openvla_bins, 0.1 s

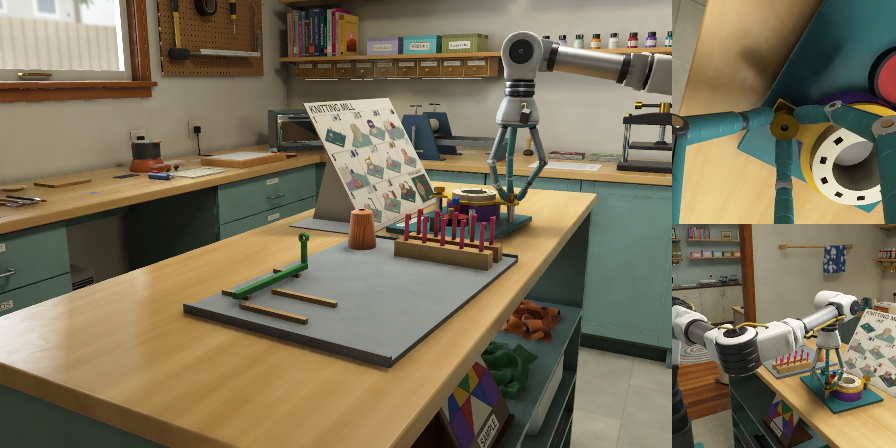R 371 -62 1298, 0 97 25, -81 -15 57, 18, tips 0 -16 199, 14 8 199, -13 8 199. Camera 311, -1 -97 -23

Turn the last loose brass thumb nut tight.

128 128 128 128 157 135 5 128 128 128 128 128 128 128 128 128
